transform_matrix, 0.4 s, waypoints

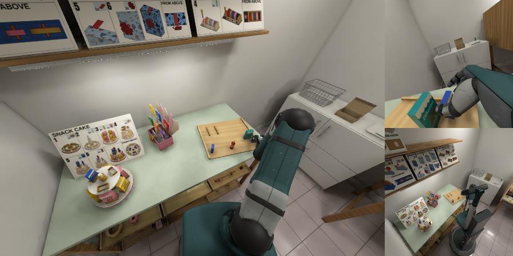R 586 -327 76, 87 8 -48, 10 -100 1, 34, tips 15 13 124, 15 80 126, 6 43 74. Base. Head -3 46. Camera 20 169 784, 69 -4 -72, -5 -100 0
matrix: 0.482 0.097 0.871 0.586 0.052 -0.995 0.083 -0.327 0.875 0.005 -0.485 0.076; gripper: 0.034; thumb: 0.015 0.013 0.124; index: 0.015 0.080 0.126; middle: 0.006 0.043 0.074
base: 0.000 0.000 0.000
head: -0.051 0.809

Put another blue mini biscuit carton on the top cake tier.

matrix: 0.482 0.097 0.871 0.586 0.051 -0.995 0.082 -0.326 0.875 0.005 -0.485 0.062; index: 0.015 0.081 0.126; middle: 0.006 0.043 0.073
head: -0.049 0.809
